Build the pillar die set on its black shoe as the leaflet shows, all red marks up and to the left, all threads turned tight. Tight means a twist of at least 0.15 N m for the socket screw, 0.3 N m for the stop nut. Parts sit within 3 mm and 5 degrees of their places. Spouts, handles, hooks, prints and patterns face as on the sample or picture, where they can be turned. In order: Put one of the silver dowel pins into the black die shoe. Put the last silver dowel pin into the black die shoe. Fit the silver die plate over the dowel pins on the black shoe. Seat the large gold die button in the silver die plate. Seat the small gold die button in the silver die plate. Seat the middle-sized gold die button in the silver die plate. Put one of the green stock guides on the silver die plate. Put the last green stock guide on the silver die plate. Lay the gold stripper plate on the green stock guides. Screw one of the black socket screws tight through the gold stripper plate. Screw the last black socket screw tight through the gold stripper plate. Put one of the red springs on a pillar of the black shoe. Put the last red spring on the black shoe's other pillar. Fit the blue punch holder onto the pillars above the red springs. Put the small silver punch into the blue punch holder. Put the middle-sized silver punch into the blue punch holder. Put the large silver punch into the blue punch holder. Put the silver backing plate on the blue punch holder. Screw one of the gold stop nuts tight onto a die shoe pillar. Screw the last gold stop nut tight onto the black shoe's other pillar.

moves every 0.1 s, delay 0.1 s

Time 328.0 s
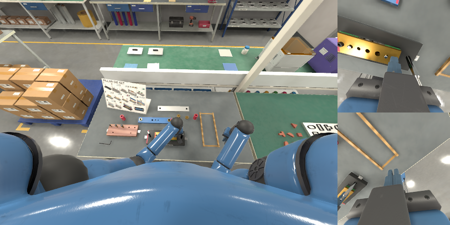C560 R594690307500600501582500443005e550652243 L511713322500600500595500530000e458650262 E500560

L500500500500443500500
L500500500500443500500
L500500500500443500500
L500500500500443500500
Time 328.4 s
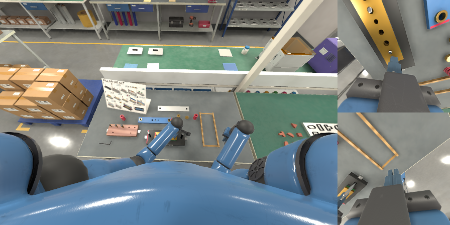C560 R594690307500600501582500443005e550652243 L511713322500600500538500592000e459650262 E500560

L500500500500443500500
L500500500500444500500
L500500500500452500500
L500500500500464500500
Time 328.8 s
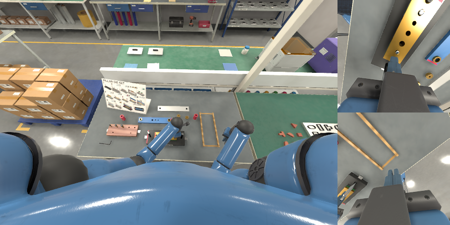C560 R594690307500600501582500443005e550652243 L511713322500600500466500594000e459650262 E500560

L499503500500479500500
L499506499
L500506499
L500506499
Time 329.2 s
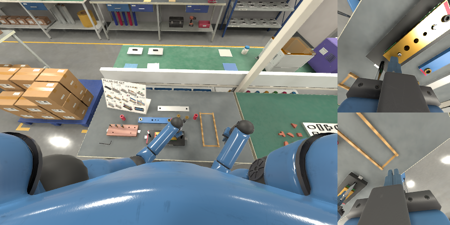C560 R594690307500600501582500443005e550652243 L511714323500600500442500582000e459650262 E500560

hold
hold
hold
L500506499500515500500
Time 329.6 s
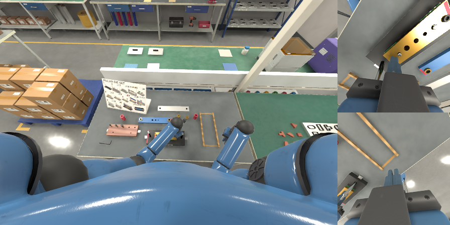C560 R594690307500600501582501443005e550652243 L511714323500600500443500582000e459650263 E500560

L500506499500531500500
L500506499499545500500
L500506499499554500500
L499506499500558500500
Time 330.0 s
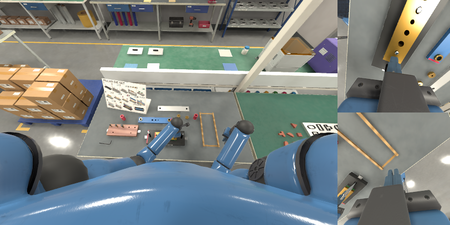C560 R595690307500600501582501443005e550652243 L511714323500600500490500600000e459650263 E500560

L499506499500558500500
L499506499499558500500
L499506500499559500500
L499506500500559500500
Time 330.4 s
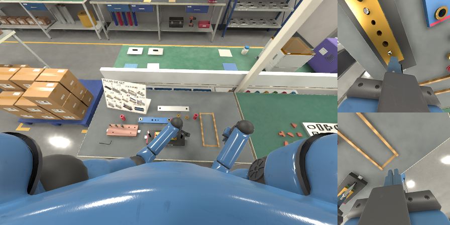C560 R594690307500600501582501443005e550652243 L511714323500600500570500572000e459650263 E500560

L499506500500559500500
L499506500500559500500
L499506500500558500500
L500506501500558501500
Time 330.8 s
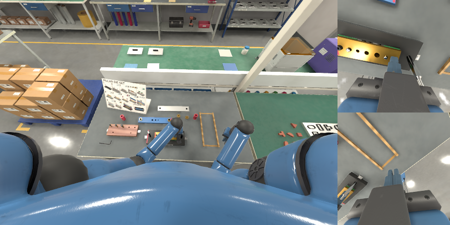C560 R594690307500600501582501443005e550652243 L511714322501600500598500481000e458650262 E500560

L500506501500559501500
L500506501500559500500
L499506500499559500500
L499506501500558500500
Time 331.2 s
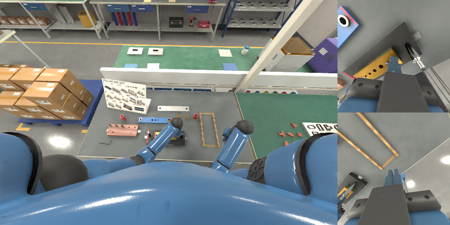C560 R594690307500600501582501443005e550652244 L511714323500600500557500418000e459650263 E500560

L499506501500558500500
L499506501500559500500
L499506501500559500500
L500506501500559500500
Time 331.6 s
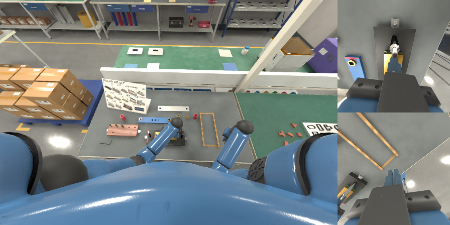C560 R594690307500600501582501443005e550652244 L511714322500600500463500407000e459650263 E500560

L500506501500558500500
L500506501500558500500
L500506501500559500500
L500506501500559499500
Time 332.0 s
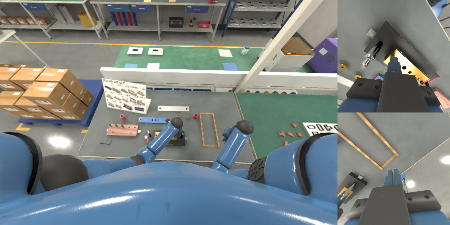C560 R595690307500600501582501443005e550652244 L511714322499600500405499469000e459650263 E500560

L501506501500557499500
L501506501500549500500
L501506500500538500500
L501506500500521500500
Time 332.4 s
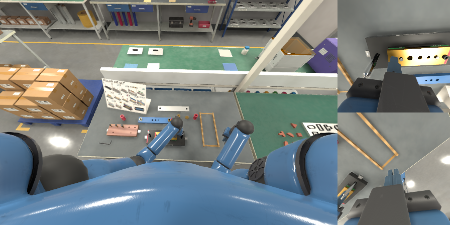C560 R595690307500600501582500443005e550652244 L511714323500600500406500534000e459650263 E500560

L501506500500508500500
hold
hold
L501502500
L501498500499498499500
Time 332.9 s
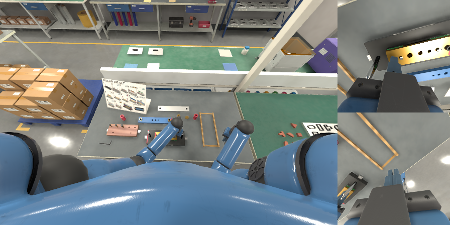C560 R595690307500600501582500443005e550652243 L511714323499600500411499545000e459650263 E500560

L501497501500486499500
L500497500500471500500
L500498499500457500500
L500499500500448500500
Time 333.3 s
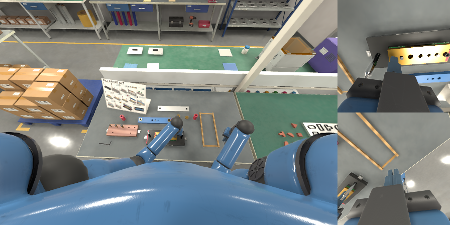C560 R594690307500600501582500443005e550652243 L511713322500600500403500524000e458650262 E500560

L500500500500444500500
L500500500500442500500
L500500500500442501500
L500500500500443501500
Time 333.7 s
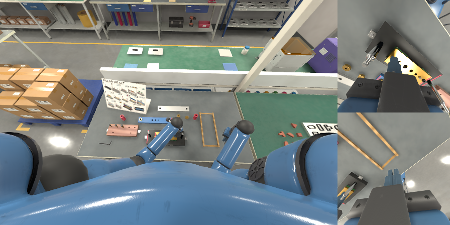C560 R594690307500600501582500443005e550652243 L511713322500600500417500444000e458650262 E500560

L500500500500443500500
L500500499500443500500
L500500499500443500500
L500500500500443500500
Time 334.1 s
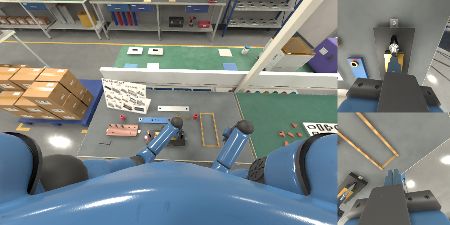C560 R594690307500600501582500443005e550652243 L511713322500600500490500401000e458650262 E500560

L500500500500443500500
L500500500500442500500
L500500500500442500500
L500500500500443500500
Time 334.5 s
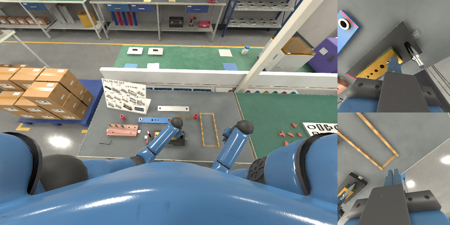C560 R594690307500600501582500443005e550652243 L511713322500600500570500429000e458650262 E500560

L500500500500443500500
L500500500500443500500
L500499500500442500500
L500499500500442500500
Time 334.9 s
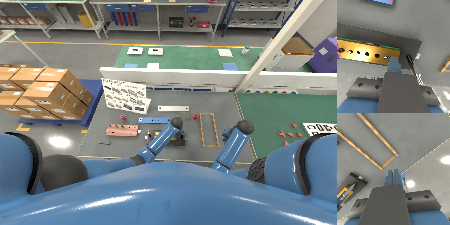C560 R594690307500600501582500443005e550652243 L511713322500600500600500508000e458650262 E500560

L500500500500443500500
L500500500500443500500
L500500500500442500500
L499500500500443500500
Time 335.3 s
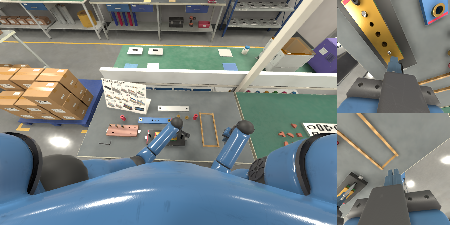C560 R594690307500600501582500443005e550652243 L511713322500600500557500582000e458650262 E500560

L499500500500443500500
L500500499500444500500
L500500499500452500500
L500500500500464500500
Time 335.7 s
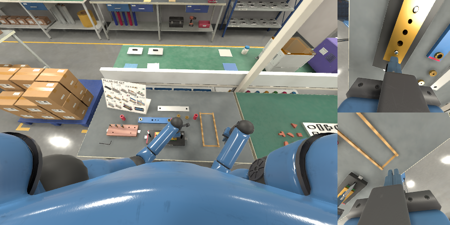C560 R594690307500600501582500443005e550652243 L511713322500600500474500597000e458650262 E500560

L500503500500480500500
L500505500500493500500
L500506500
L500506500
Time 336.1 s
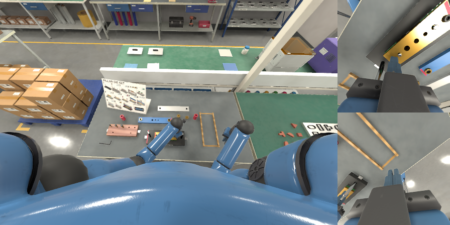C560 R594690307500600501582500443005e550652243 L511714322500600500442500582000e458650262 E500560

hold
hold
hold
L500506500500515500500
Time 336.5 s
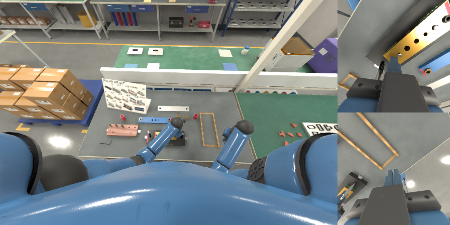C560 R595690307500600501582501443005e550652243 L511714323500600500442500582000e459650263 E500560

L500506500500532500500
L500506500500545500500
L500506500500553500500
L500506500500558500500
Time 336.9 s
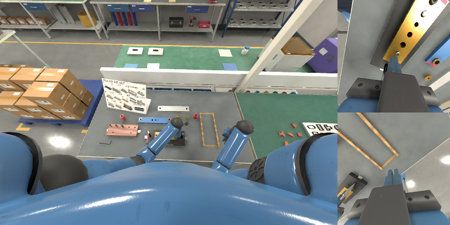C560 R595690307500600501582501443005e550652243 L511714323500600500480500598000e459650263 E500560

L500506500499559500500
L500506500499559500500
L500506500500558500500
L500506500500558500500
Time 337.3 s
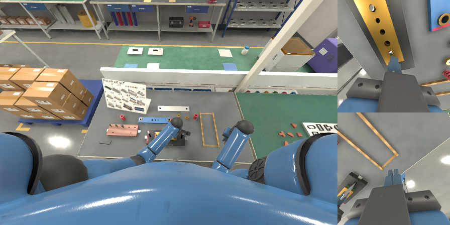C560 R595690307500600501582501443005e550652243 L511714323500600500562500579000e459650263 E500560

L500506500500559500500
L500506500500559500500
L500506500499559500500
L500506500499559500500
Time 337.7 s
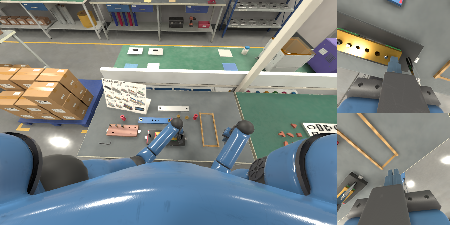C560 R595690307500600501582501443005e550652243 L511714323500600500600500492000e459650263 E500560

L499507500500558500500
L499506500500559500500
L499506500500559500500
L499506501500558500500
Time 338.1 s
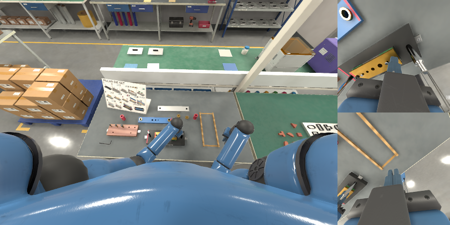C560 R594690307500600501582501443005e550652244 L511714323500600500566500425000e459650263 E500560

L499507501500558500500
L500507501500559500500
L500507501500559500500
L500506501500558500500
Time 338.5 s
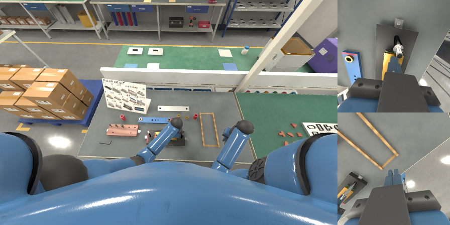C560 R595690307500600501582501443005e550652244 L511714323500600500484500401000e459650263 E500560

L500506501500558500500
L500506501500559500500
L500506501500559500500
L501506501500559500500
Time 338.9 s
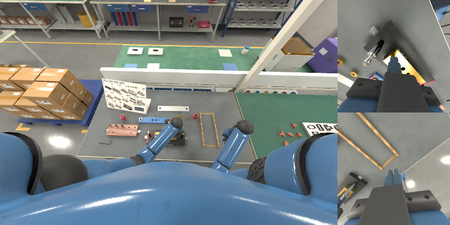C560 R595690307500600501582501443005e550652243 L511714322500600500414500449000e459650263 E500560

L501506500500557500500
L501507500500549499500
L500507500499538500500
L500507500500522500500
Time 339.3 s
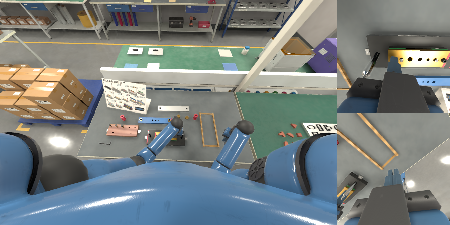C560 R595690307500600501582500443005e550652243 L511714323500600500404500528000e459650263 E500560

hold
hold
L500502500
L500498500499498500500
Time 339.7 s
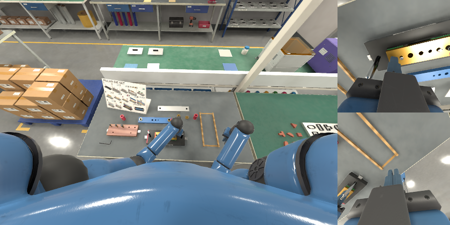C560 R595690307500600501582501443005e550652244 L511714323500600500411500545000e459650263 E500560

L500497500500486500500
L500497500500472500500
L499498499500458500500
L500499500500448500500
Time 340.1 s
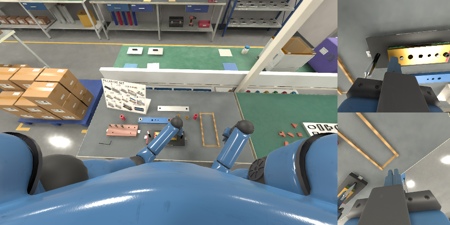C560 R594690307500600501582500443005e550652243 L511713322500600500403500525000e458650262 E500560

L500500500500444500500
L500500500500443500500
L500500500500443501500
L500500500500443501500
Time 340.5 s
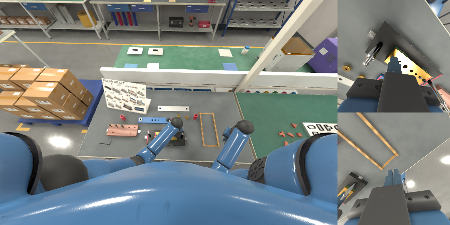C560 R594690307500600501582500443005e550652243 L511713322500600500416500445000e458650262 E500560

L500500500500443500500
L500500499500443500500
L500500500500443500500
L500500500500443500500
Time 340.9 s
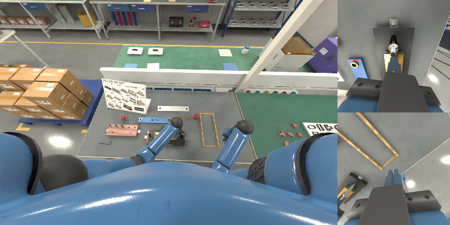C560 R594690307500600501582500443005e550652243 L511713322500600500499500400000e459650262 E500560

L500500500500443500500
L500500500500443500500
L500500500500444500500
L500500500500443500500
